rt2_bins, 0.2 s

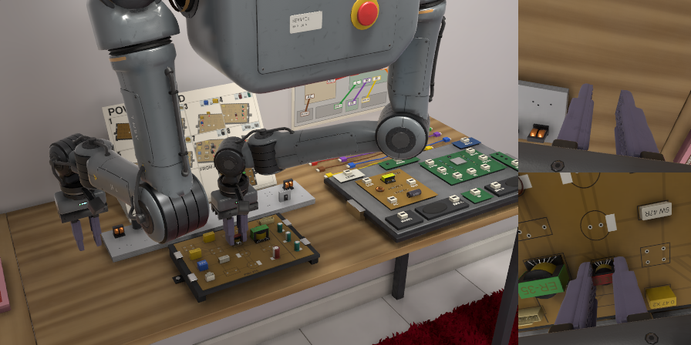R 272 3 34, 0 0 -100, 1 100 0, 21. L 330 321 93, 0 0 -100, -1 100 0, 25. Base. Camera -787 451 840, 79 -38 -49, -45 -89 -2

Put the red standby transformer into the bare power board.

0 128 128 126 128 128 128 255 128 128 128 128 128 128 186 128 128 128
